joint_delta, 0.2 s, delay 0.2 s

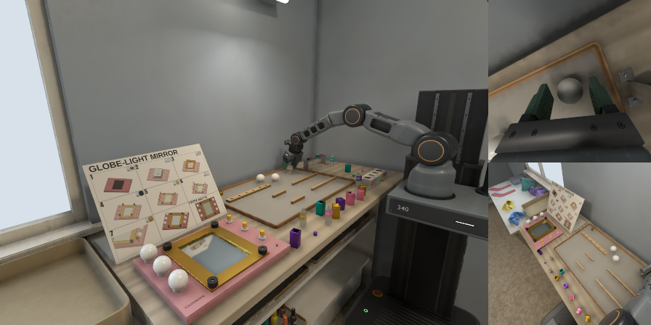R joints 95 64 55 -7 36 16, -12 -684 46, -11 -42 -90, -96 27 -1, 62. Torso joints 499. Base. Camera 1179 164 450, -68 -69 -25, -71 70 -3

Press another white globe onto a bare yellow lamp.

R500512497498491502460 B500500500
